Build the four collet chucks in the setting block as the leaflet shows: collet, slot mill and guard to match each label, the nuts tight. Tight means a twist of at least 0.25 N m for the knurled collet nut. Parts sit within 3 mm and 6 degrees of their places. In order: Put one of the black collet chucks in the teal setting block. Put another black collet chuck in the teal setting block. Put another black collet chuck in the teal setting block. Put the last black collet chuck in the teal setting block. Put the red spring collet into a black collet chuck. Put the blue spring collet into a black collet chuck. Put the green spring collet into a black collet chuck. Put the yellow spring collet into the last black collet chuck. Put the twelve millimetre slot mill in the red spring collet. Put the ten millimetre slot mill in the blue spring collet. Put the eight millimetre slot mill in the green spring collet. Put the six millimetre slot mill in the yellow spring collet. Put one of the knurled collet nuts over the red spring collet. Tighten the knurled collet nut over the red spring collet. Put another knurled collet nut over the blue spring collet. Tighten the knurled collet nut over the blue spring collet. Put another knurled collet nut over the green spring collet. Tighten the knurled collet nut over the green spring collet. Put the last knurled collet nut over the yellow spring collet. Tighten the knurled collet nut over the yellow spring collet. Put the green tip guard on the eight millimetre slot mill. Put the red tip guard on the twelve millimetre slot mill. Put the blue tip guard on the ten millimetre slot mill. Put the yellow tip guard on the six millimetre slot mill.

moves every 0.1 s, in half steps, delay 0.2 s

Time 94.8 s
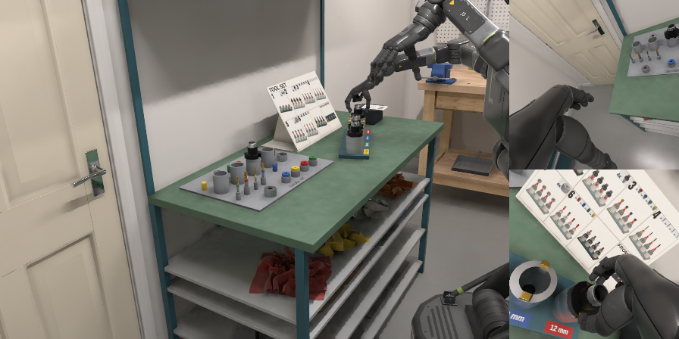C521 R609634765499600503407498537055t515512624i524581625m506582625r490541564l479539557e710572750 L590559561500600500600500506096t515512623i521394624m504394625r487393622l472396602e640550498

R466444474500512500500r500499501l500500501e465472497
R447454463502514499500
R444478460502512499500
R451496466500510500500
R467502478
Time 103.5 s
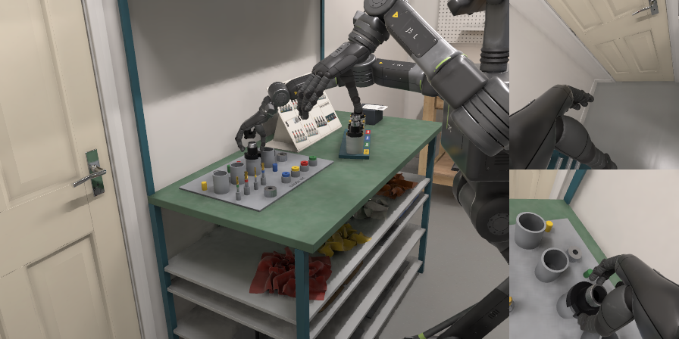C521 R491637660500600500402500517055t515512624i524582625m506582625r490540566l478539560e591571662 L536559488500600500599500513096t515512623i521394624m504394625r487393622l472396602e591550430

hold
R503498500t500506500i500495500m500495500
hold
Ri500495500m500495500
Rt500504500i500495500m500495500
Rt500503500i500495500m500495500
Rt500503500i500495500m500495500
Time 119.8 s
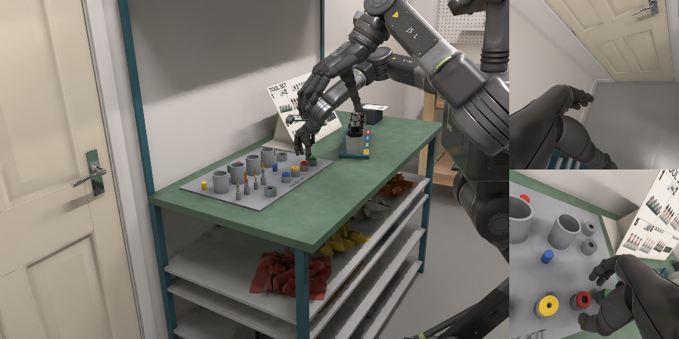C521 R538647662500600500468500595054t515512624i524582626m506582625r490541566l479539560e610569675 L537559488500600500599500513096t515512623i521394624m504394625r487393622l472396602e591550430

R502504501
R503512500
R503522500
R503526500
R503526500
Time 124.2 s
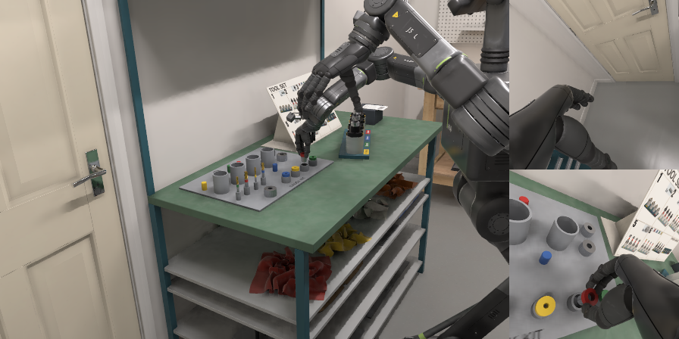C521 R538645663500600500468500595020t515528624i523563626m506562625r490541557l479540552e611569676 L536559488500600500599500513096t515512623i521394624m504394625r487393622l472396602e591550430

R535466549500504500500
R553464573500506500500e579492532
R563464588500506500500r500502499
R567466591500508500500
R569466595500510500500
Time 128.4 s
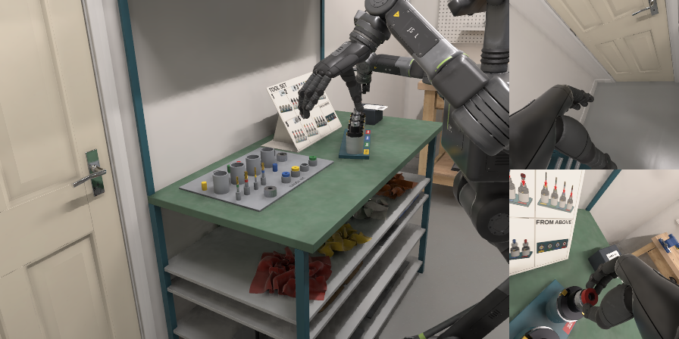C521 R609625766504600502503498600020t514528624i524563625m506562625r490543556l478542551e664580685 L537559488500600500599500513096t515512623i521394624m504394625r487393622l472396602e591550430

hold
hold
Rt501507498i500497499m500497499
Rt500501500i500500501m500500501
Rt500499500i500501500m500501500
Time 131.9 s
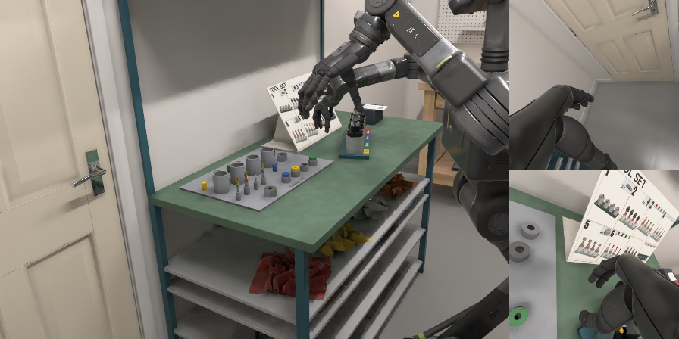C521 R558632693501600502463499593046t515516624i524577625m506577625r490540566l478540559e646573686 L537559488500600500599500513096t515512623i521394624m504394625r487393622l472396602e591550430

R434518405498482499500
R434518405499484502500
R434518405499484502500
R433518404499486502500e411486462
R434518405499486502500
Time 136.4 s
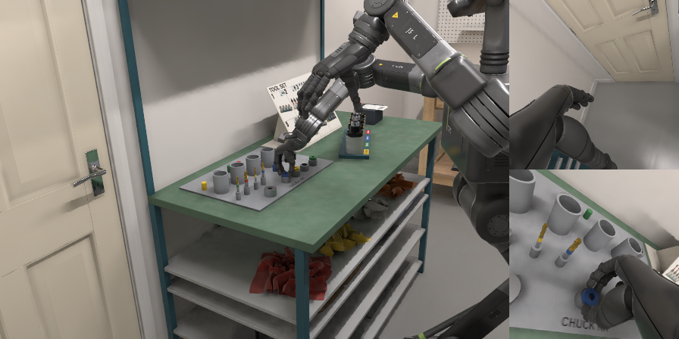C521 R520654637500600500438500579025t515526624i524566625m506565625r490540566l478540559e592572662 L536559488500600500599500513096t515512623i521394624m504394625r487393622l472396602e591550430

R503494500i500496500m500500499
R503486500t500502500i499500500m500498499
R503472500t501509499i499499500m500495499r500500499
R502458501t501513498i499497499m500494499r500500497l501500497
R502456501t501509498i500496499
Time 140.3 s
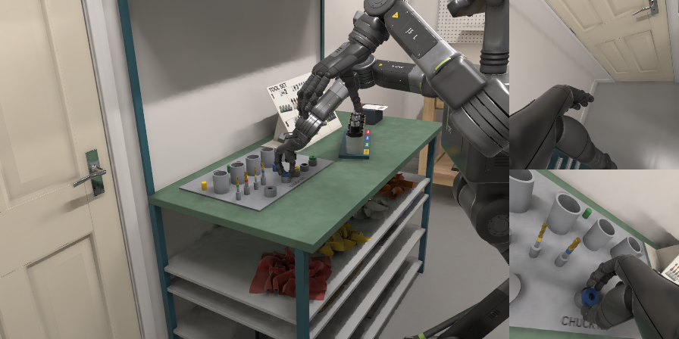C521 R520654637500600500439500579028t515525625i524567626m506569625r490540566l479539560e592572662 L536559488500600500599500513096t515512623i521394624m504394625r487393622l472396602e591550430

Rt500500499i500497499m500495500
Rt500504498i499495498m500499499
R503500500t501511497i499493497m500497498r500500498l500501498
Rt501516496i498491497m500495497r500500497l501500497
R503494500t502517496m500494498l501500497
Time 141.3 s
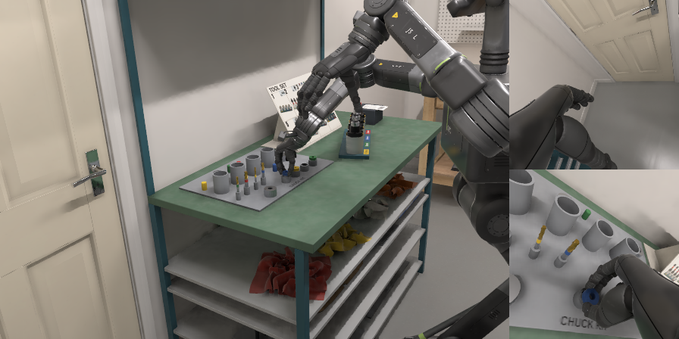C521 R520652637500600500439500579019t515529624i524562626m506565625r490540561l479540555e592571663 L536559488500600500599500513096t515512623i521394624m504394625r487393622l472396602e591550430

R503480500r500501497l500501498
R500490500
hold
Rm499494498r499501499l500501499
R503498500
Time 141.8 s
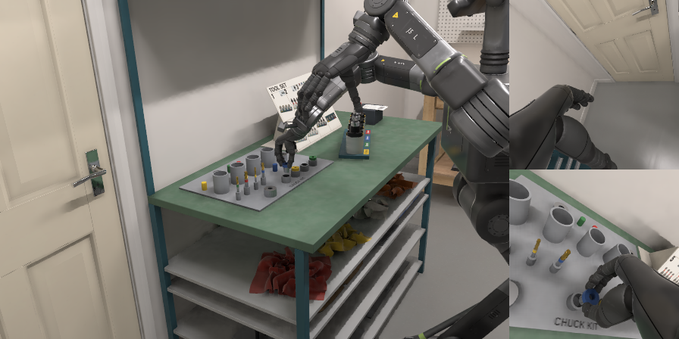C521 R520645637500600500439500579019t515529624i524562626m507564625r491541557l479540552e593568664 L536559488500600500599500513096t515512623i521394624m504394625r487393622l472396602e591551430

R504496501
R513486512500502500500r500502499l500501499
R524472528500506500500
R541464551500510500500e548478536
R558464572499514502500
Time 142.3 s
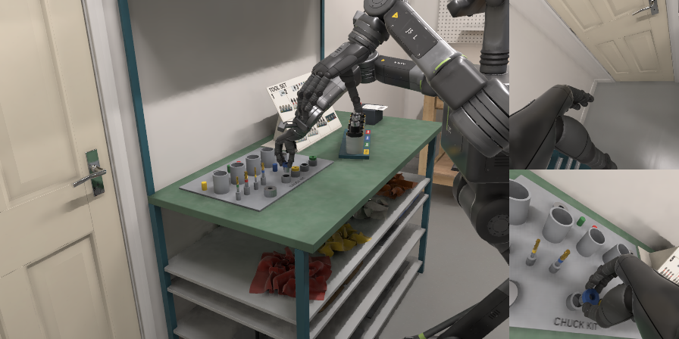C521 R521643639500600500440500580019t515529624i524562626m506565625r490542556l478542551e596567666 L536559488500600500599500513096t515512623i521394624m504394625r487393622l472396602e591550430

R570468586499518502500
R574470591500522500500
R574468591500524500500
R572468590500526500500
R574470591500528500500
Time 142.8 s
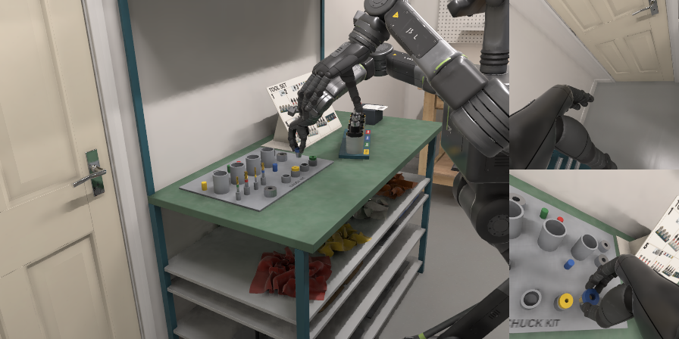C521 R534636655499600500450500587019t515529624i524562626m506565625r490543556l478542551e611565676 L537559488500600500599500513096t515512623i521394624m504394625r487393622l472396602e591551430

R574470591501528498500
R572470590502530501500
R572470590502530501500
R572470590500532500500
R572470587501532498500
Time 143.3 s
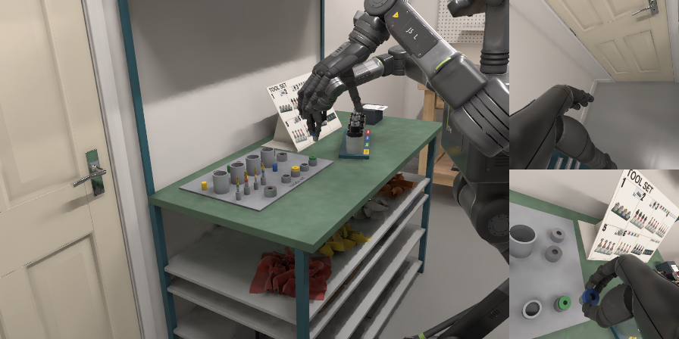C521 R554628681498600500475499597019t515529624i524562626m506565625r490543556l478542551e637569685 L537559488500600500599500513096t515512623i521394624m504394625r487393622l472396602e591551430

R572470590501532498500
R572470590502530501500
R571470589502530501500
R572470587503530500500
R571468589501528498500
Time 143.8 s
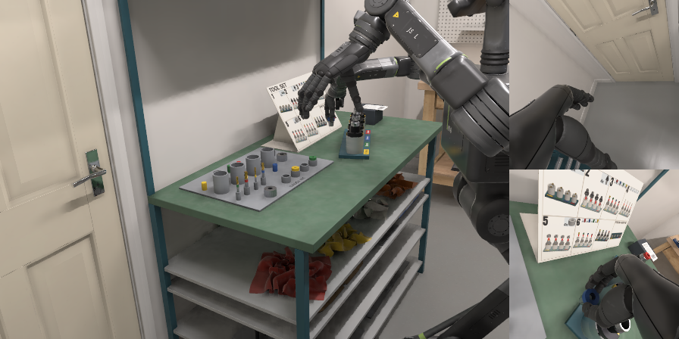C521 R570622702498600500499500600019t515529624i524562626m506565625r490543556l478542551e650574686 L537559488500600500599500513096t515512623i521394624m504394625r487393622l472396602e591551430

R572468590500528500500
R571470589502526501500t501515496i499491497e532520494
R572470587503524500500e523522493
R571474589503520500500
R567484584503518500500
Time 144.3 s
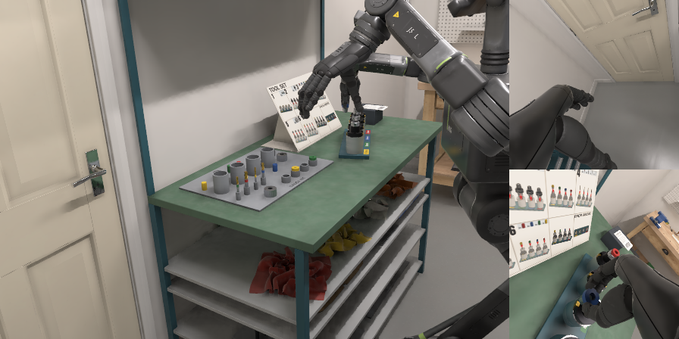C521 R590614727498600501525499597019t515529624i524562626m506565625r490543556l478542551e662581685 L537559488500600500599500513096t515512623i521394624m504394625r487393622l472396602e591551430

R555510567501514498500
R536528545501510498500
R517530523
R504520505
R497508498502500501500
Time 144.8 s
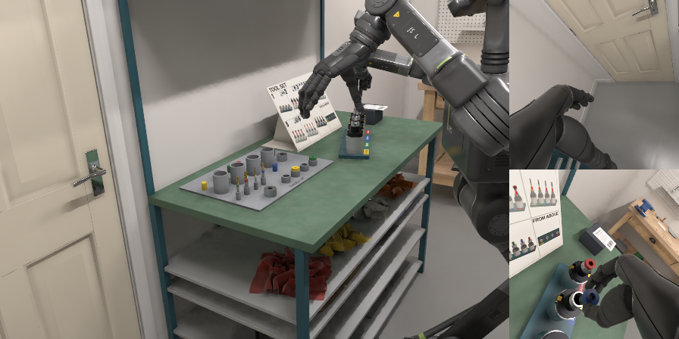C521 R603615743498600501537499593019t514529624i524561626m506565625r490543556l478542551e665582685 L537559488500600500599500513096t515512623i521394624m504394625r487393622l472396602e591550430

hold
hold
R500498497
hold
R500504497
R497514498
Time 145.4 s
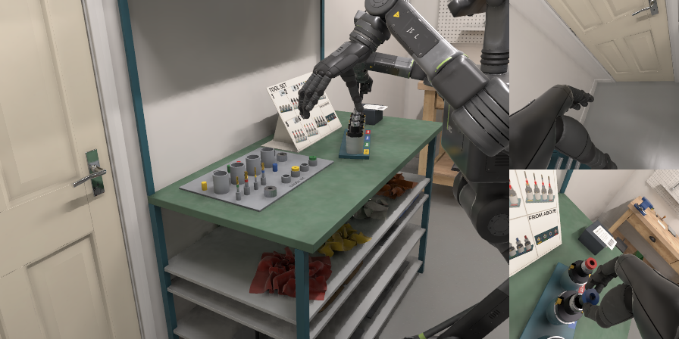C521 R604618744498600502537499593019t514529624i524561626m506565625r490543556l478542551e666583684 L537559488500600500599500513096t515512623i521394624m504394625r487393622l472396602e591551430

R497524498500500497500
R497528498
R500526497
R500518497
R500508497
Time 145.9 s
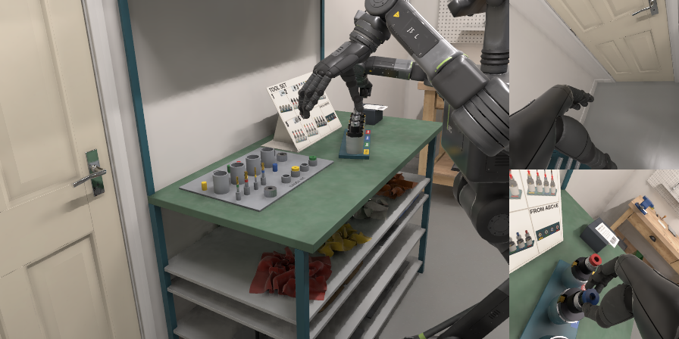C521 R604623744499600502538498593019t514529624i524561626m506565625r490543556l478542551e665583684 L537559488500600500599500513096t515512623i521394624m504394625r487393622l472396602e591551430

R500502497
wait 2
Rt501508498i499495499m500497499
Rt499500500i500499500m500499500
Rt500499500i500501500m500501500
Rt500498500i500502500m500502500
Rt500498500i500502500m500503500
Rt500498500i500503500m500503500
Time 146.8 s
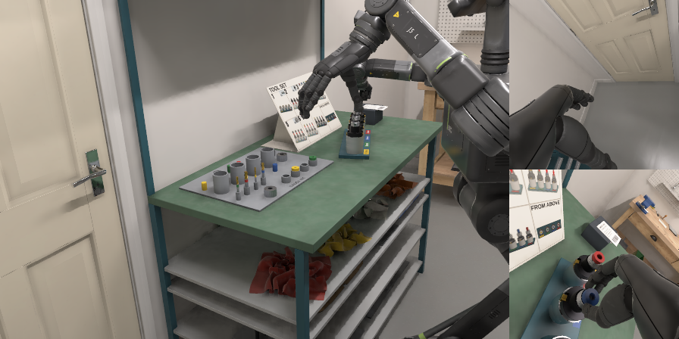C521 R604625744499600502537498593022t514527625i525562626m506565625r490543556l478542551e666583684 L537559488500600500599500513096t515512623i521394624m504394625r487393622l472396602e591550430

Rt500493500i500512499m500508500r500498504l500498503
Rt501490500i499514499m500511500r500499503
Rt501492500i499510499m500507500r500498507l501498506
Rl500500504
R498498499r500500504l500500502
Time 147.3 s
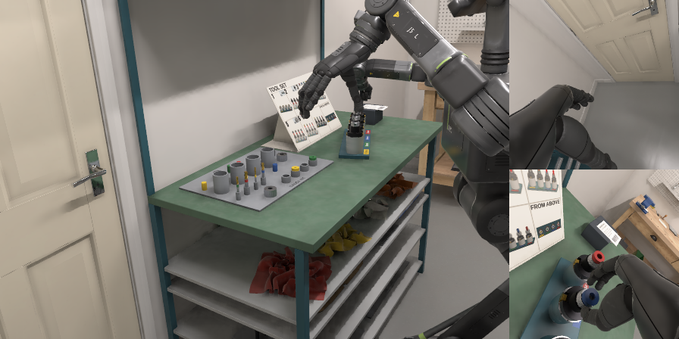C521 R604626744499600502537498593039t515520625i524574625m506574625r490542559l478540553e666583684 L537559488500600500599500513096t515512623i521394624m504394625r487393622l472396602e591550430

Rr500500502l500500502
R497486498r500500502
R495466494500498500500
R481458475500492500500r500500501l501500501e494502501
R457470447500488500500e489502502
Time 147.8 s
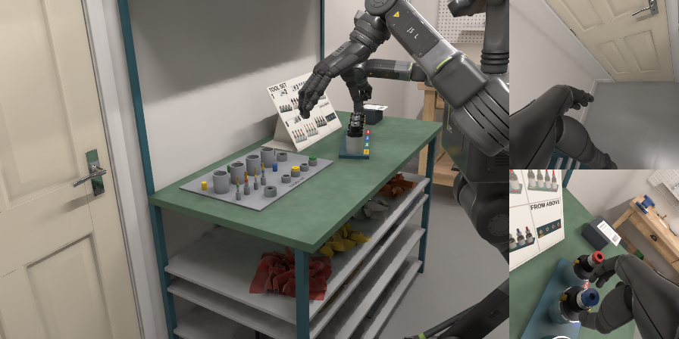C521 R604624744499600502537498593047t515516625i524578625m506577625r490541565l478540558e666582684 L537559488500600500599500513096t515512623i521394624m504394625r487393622l472396602e591550430

R438494423500482500500l500500501
R427516412498478499500
R425530408498474499500
R426534409498472499500
R426536409498470499500
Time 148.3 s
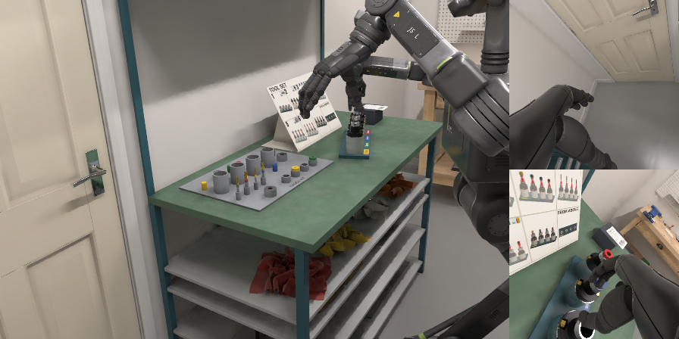C521 R591622729499600502524499597047t515516625i524578625m506577625r490541566l478540559e662581685 L537559488500600500599500513096t515512623i521394624m504394625r487393622l472396602e591550430

R426534409498468499500
R426534409497468500500l501499500
R426534409499470502500
R426534409500470500500
R426534409498472499500
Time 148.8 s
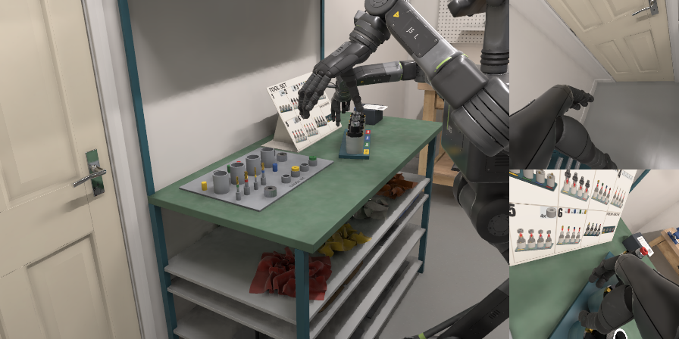C521 R575630708500600501500499600047t515516625i524578625m506577625r490541566l478539559e654576686 L537559488500600500599500513096t515512623i521394624m504394625r487393622l472396602e591550430

R426534409498474499500
R426536409499476502500
R434534418499480502500
R447532434500486500500e425490480
R462528454500492500500e442494484
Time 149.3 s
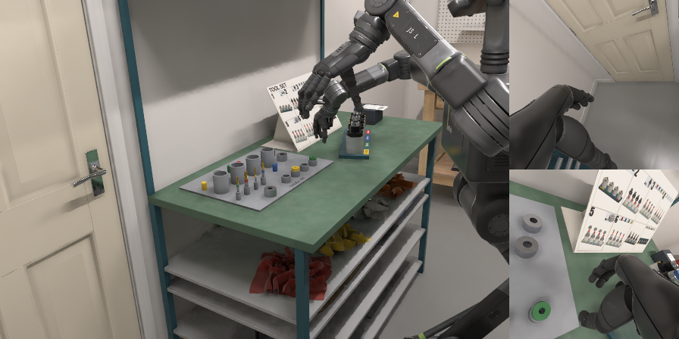C521 R556640685500600501477499597047t515516625i524578625m506577625r490541566l479539559e635571685 L537559488500600500599500513096t515512623i521394624m504394625r487393622l472396602e591550430

R483522477e472496491
R496512492
hold
hold
hold
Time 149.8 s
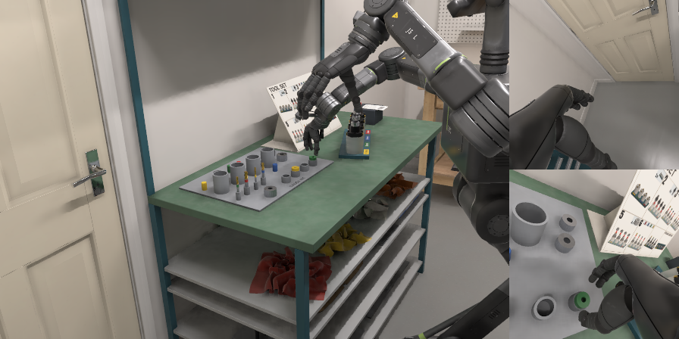C521 R548647675500600500470500596047t515516625i524578625m506577625r490541566l479539559e623570681 L536559488500600500599500513096t515512623i521394624m504394625r487393622l472396602e591551430

hold
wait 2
R501500498
R500500497
hold
hold
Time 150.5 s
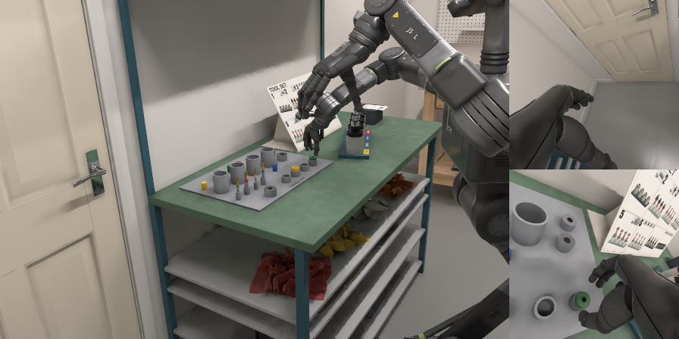C521 R548647675500600500470500596047t515516625i524578625m506577625r490541566l479539559e623570681 L537559488500600500599500513096t515512623i521394624m504394625r487393622l472396602e591551430

hold
R500506500e494492498 Le502494497
R503516500
R503524500
R503530500
R500522500e498518499
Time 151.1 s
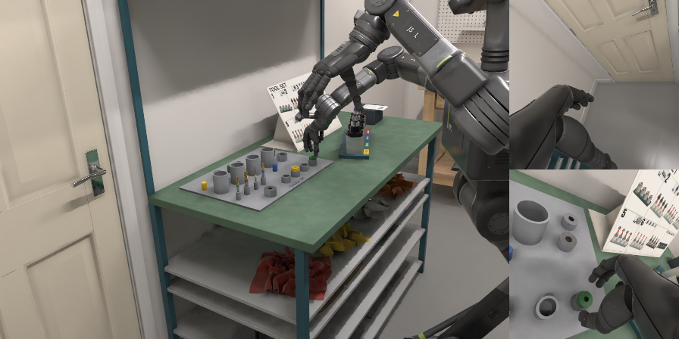C521 R548650675500600500470500596047t515516625i524578625m506577625r490541566l479539559e621570681 L537559488500600500599500513096t515512623i521394624m504394625r487393622l472396602e591550429

R500514500e502518501
hold
R501500498
hold
R501498498
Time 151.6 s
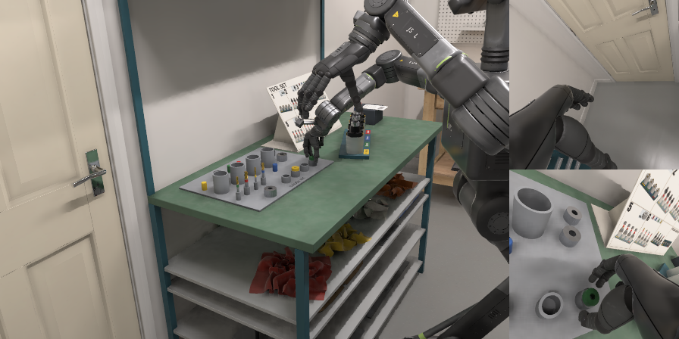C521 R548654675500600500470500596047t515516625i524578625m506577625r490541566l479539559e621573681 L537559488500600500599500513096t515512623i521394624m504394625r487393622l472396602e591550429

hold
Rt500505500i500496500m500495500
hold
Rt500505500i500496500m501495500
Rt500505500i500496500m501495500
Rt500504500i500496500m500495500
Rt500504500i500496500m500495500
Rt500505500i500496500m500495500
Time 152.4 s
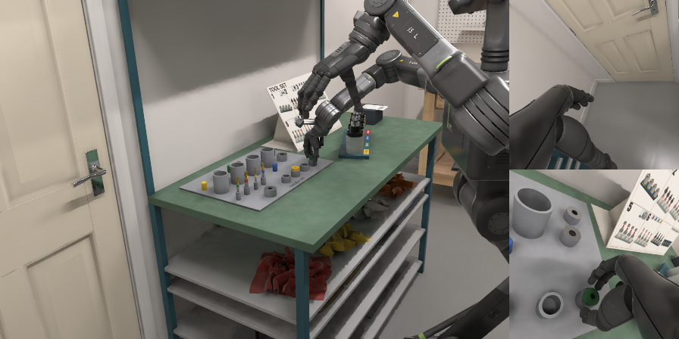C521 R548654675500600500470500596035t515522625i524573625m507571625r490541566l479539559e621573681 L537559488500600500599500513096t515512623i521394624m504394625r487393622l472396602e591550429

Rt500505500i500496500m500495500
Rt499505500i500496500m500498500
Rt499500500i500496501m500500499
R501494498i500496500m500500499
R501486498i500498500
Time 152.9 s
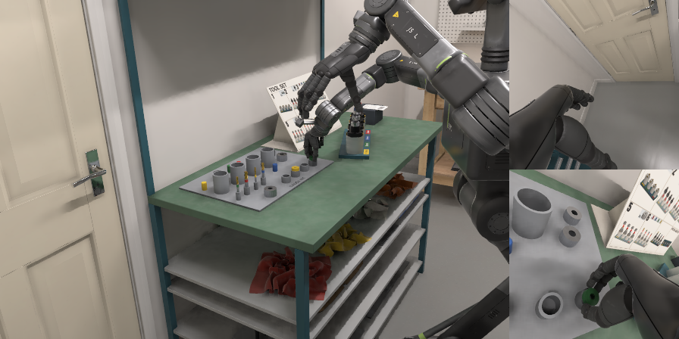C521 R548654675500600500470500596024t515527625i524566625m507566626r490541566l479539559e621573681 L537559488500600500599500513096t515512623i521394624m504394625r487393622l472396602e591550429

R501472498t501509498m500497499
R500458500t502515497i499497499m500494499r500500497l500501498
R500456500t501510498m500496499l501500497
R501466498t500506498i499497499m500497499r500500497l501500497
R501482498t499495501i501500500m500500501r500500503l500500502
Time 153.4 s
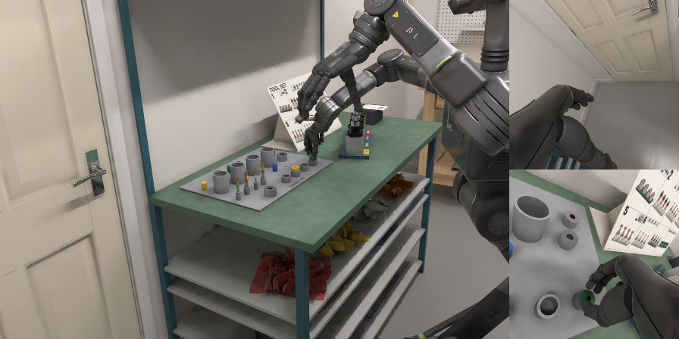C521 R548648675500600500470500596011t516536623i523562625m507562624r490541564l479539558e623571682 L537559488500600500599500513096t515512623i521394624m504394625r487393622l472396602e591550429

Rt499498502i501498501m500498502
Rt499498502m500498501
Rt500502501i500496500m500495500
Rt500504500i500494500m500495500
Rt500505500m500495500
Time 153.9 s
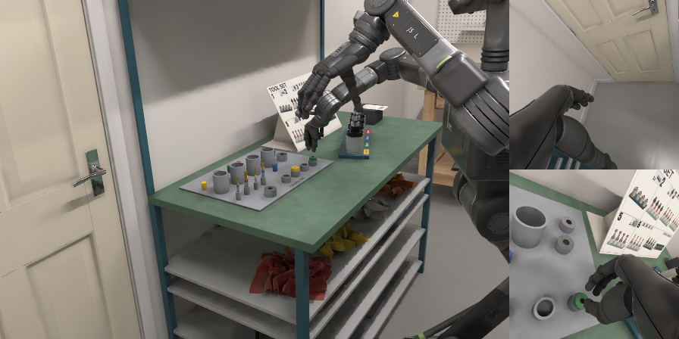C521 R548645675500600500470500596010t515535624i524560626m507560625r490541566l479539559e623570682 L537559488500600500599500513096t515512623i521394624m504394625r487393622l472396602e591550429

Rt500505500i500495500m500495500
R501500498500494500500t500493500i500506500m500507500
R501504498500484500500t500486500i500514500m500514500
R503508500500480500500t500482500i500518500m500518500
R502508501t500483500i500517500m500517500
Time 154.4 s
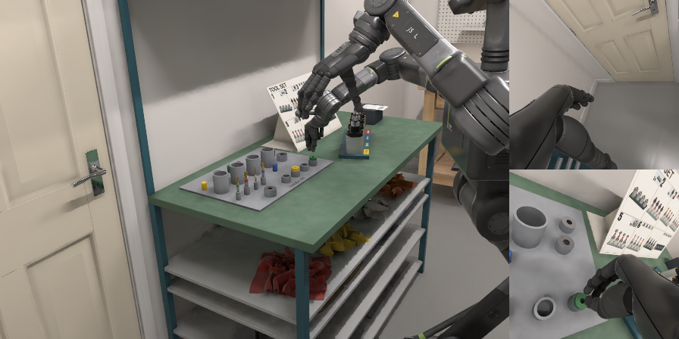C521 R547645675500600500469500595000t515539625i524554626m507554625r490541566l479539559e624570682 L537559488500600500599500513096t515512623i521394624m504394625r487393622l472396602e591550429

R502506501
R500502500
hold
hold
hold
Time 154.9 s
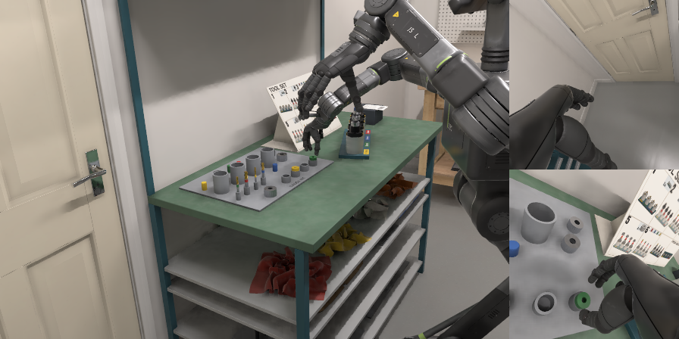C521 R548647675500600500461500592045t515517624i524577626m507577625r490541566l479539559e626571682 L537559488500600500599500513096t515512623i521394624m504394625r487393622l472396602e591550429

R501508498
R502518497
R504526498
R501526498500498500500
R501522498
R501514498
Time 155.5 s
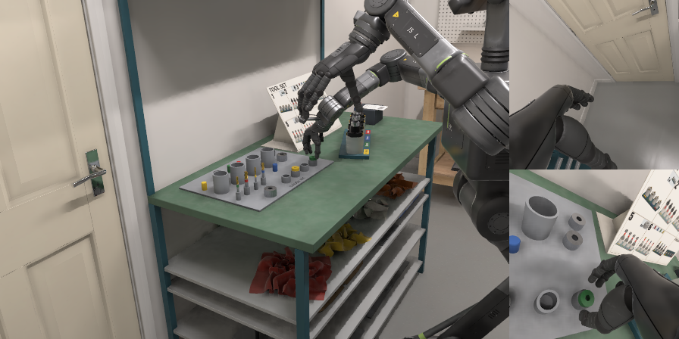C521 R548651675500600500461500592046t515517624i524577626m507578625r490541566l479539559e625572682 L537559488500600500599500513096t515512623i521394624m504394625r487393622l472396602e591550429

R501506498
hold
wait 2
Rt500507500i500494500m500495500
hold
Rt500506500i500494500m500495500
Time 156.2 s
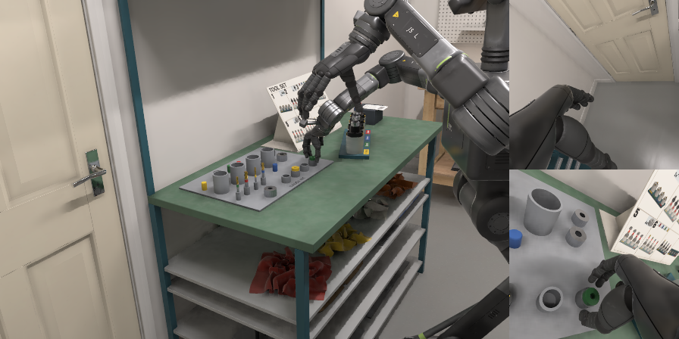C521 R548654675500600500460500592046t515517624i524577626m507578625r490541566l479539559e624573682 L537559488500600500599500513096t515512623i521394624m504394625r487393622l472396602e591550429

Rt500505500i500494500m500495500
Rt500504500i500494500m500495500
Rt500504500i500494500m500495500
Rt500505500i500494500m500495500
Rt500505500i499499500m500495500
